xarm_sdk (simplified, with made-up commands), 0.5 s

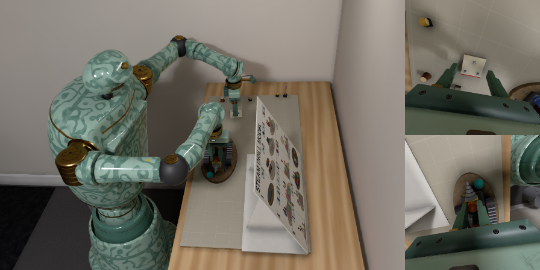R 440 91 81, 0 0 -100, -98 -18 0, 21. L 424 448 46, 0 0 -100, 27 -96 0, 67. Base. Camera 835 -980 1152, -29 71 -64, 95 30 -10
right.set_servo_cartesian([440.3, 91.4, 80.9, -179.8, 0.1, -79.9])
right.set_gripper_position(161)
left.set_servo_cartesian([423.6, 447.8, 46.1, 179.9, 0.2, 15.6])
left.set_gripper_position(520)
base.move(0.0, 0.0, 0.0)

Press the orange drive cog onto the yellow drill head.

right.set_servo_cartesian([439.6, 91.0, 79.4, -180.1, -0.1, -79.8])
right.set_gripper_position(254)
left.set_servo_cartesian([424.7, 448.1, 25.3, 179.9, 0.2, 15.6])
base.move(-0.1, 0.0, 0.0)
